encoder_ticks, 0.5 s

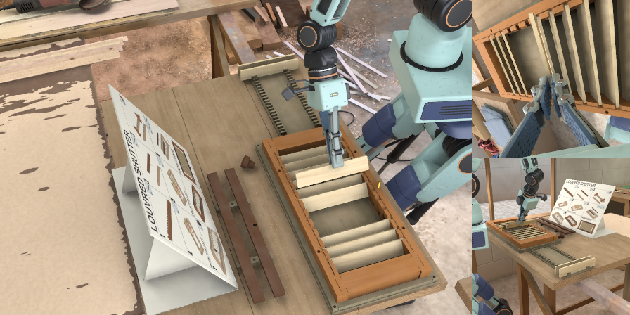R joints -20 23 -1 137 66 38 -56, 301 255 101, -14 54 -83, 21 -81 -55, 4. Torso joints 338. Camera 548 1135 1056, -2 -69 -73, -100 5 -2
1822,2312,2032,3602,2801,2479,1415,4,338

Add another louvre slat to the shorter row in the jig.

1794,2398,2133,3572,3001,2442,1314,0,338
